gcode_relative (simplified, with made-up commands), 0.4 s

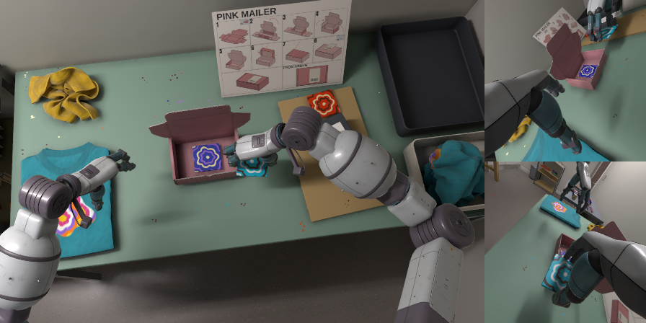R 659 -35 926, 0 1 -100, 18 98 1, 85, tips 21 2 153, 30 108 154, 6 108 154. L 632 358 954, -1 0 -100, -77 63 1, 119, tips 22 14 152, 30 -130 153, 5 -130 155. Base. Camera 297 35 2106, 30 -4 -95, -12 -99 0

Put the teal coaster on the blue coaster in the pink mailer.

T1 G91 G1 X32.8 Y82.6 Z-0.4 A0.3 B0.2 C5.1 S70.8
